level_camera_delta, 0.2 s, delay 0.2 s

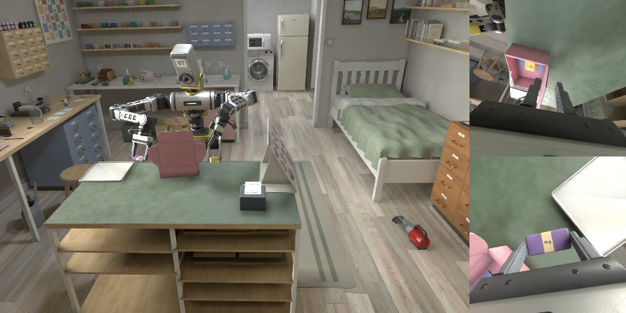R -562 781 1701, -21 90 -39, -88 0 47, 84. L -152 683 1649, -50 87 -3, 12 3 -99, 30. Base. Camera 1704, -1 42 91, 100 3 0

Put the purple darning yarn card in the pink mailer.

R602497508500468500497 B500500500
